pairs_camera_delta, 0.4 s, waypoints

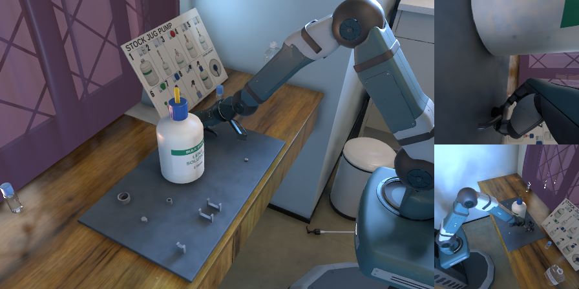R -54 -55 1164, -9 17 98, -99 8 -11, 15, tips 15 26 124, 15 68 125, 6 43 71. Base. Camera 721, 0 -78 -63

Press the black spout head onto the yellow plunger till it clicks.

position x=+0 y=-5 z=-4 rotation rx=+0.1 ry=+0.1 rz=+0.0 grip=-15 thumb thumb_x=+2 thumb_y=+23 thumb_z=-7 index index_x=+3 index_y=-22 index_z=-7 middle middle_x=+0 middle_y=+0 middle_z=-5 | base forward=+0 left=+0 turn_left=+0.0
